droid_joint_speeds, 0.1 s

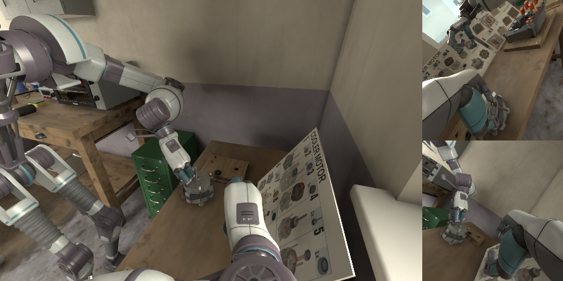R joints 76 30 -42 72 119 -80 -76, 771 -63 169, -9 56 -82, -14 81 57, 19, tips 24 31 133, 25 86 135, 8 54 93. L joints 69 51 -66 133 30 -75 37, 555 96 76, 9 14 -99, -82 58 1, 3, tips 24 -41 133, 27 -76 135, 9 -54 91. Torso joints 458. Base. Camera 811 -359 535, -27 82 -51, 96 28 -4

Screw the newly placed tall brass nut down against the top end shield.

[-0.01, 0.00, 0.00, -0.01, 0.00, 0.00, -0.01, 0.84, 0.000, 0.000, 0.000, 0.000, 0.000, 0.000, 0.000, 0.000, 0.000, -0.05, -0.35, -0.05, -0.04, -0.43, -0.96, 0.94, 0.97, 0.000, 0.000, 0.000, 0.000, 0.000, 0.000, -0.010, -0.008, 0.009, 0.006, 0.000, 0.000, 0.00]
